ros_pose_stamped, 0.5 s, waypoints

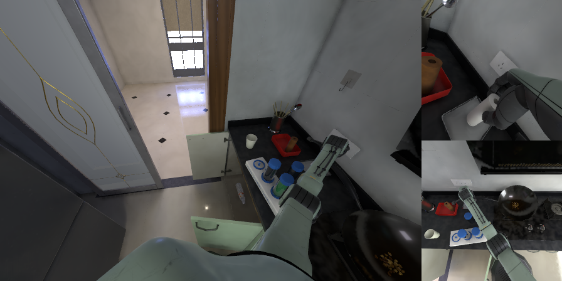R 933 25 125, 17 -3 -99, 98 -12 17, 36, tips 19 28 149, 31 82 150, 8 84 149, -14 51 68. Base. Camera 85 61 765, 48 54 -69, 75 -66 0
pose: {position: {x: 0.9334, y: 0.0247, z: 0.1252}, orientation: {x: 0.746, y: 0.660, z: 0.056, w: 0.066}}
gripper: {position: 0.0355}
thumb: {thumb_x: 0.0195, thumb_y: 0.0284, thumb_z: 0.1486}
index: {index_x: 0.0306, index_y: 0.0817, index_z: 0.1497}
middle: {middle_x: 0.0077, middle_y: 0.0844, middle_z: 0.1492}
ring: {ring_x: -0.0135, ring_y: 0.0507, ring_z: 0.0678}
base: {forward: 0.0000, left: 0.0000, turn_left: 0.000}

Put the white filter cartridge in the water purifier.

pose: {position: {x: 0.8640, y: 0.0859, z: 0.1634}, orientation: {x: 0.746, y: 0.659, z: 0.067, w: 0.076}}
gripper: {position: 0.0205}
thumb: {thumb_x: 0.0216, thumb_y: 0.0525, thumb_z: 0.1426}
index: {index_x: 0.0287, index_y: 0.0689, index_z: 0.1469}
middle: {middle_x: 0.0078, middle_y: 0.0744, middle_z: 0.1461}
ring: {ring_x: -0.0135, ring_y: 0.0513, ring_z: 0.0669}
base: {forward: 0.0004, left: 0.0000, turn_left: -0.001}
